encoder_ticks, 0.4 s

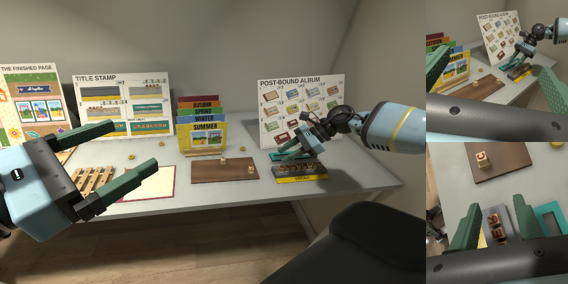R joints 101 86 -91 88 -46 58 -79, 474 -478 890, 32 60 -73, 88 -48 -1, 40. L joints 65 15 -25 137 -122 67 1, 419 -11 1161, 38 -92 -7, -92 -37 -9, 110. Torso joints 412. Base. Camera 187 -39 1329, 68 -35 -64, -46 -89 0
3193,3028,1010,3046,1529,2705,1146,40,2788,2222,1768,3612,658,2806,2061,110,412,0,0,2048

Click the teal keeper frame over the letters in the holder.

3213,3044,1036,3080,1425,2608,1393,51,2788,2222,1768,3612,658,2806,2062,110,412,0,0,2048
